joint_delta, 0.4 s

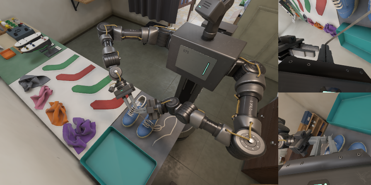R joints 104 52 -106 116 -24 10 -53, 545 -129 271, 26 80 -54, 65 -56 -51, 24. L joints 87 20 -97 116 -20 -41 -44, 540 -97 241, 54 -75 -40, 55 66 -50, 1. Torso joints 719. Base. Camera 767 148 920, -41 -39 -83, -65 76 -4

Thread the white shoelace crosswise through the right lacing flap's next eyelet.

R474607502582582436461500 L498501499499502500498499 T501 B500500500
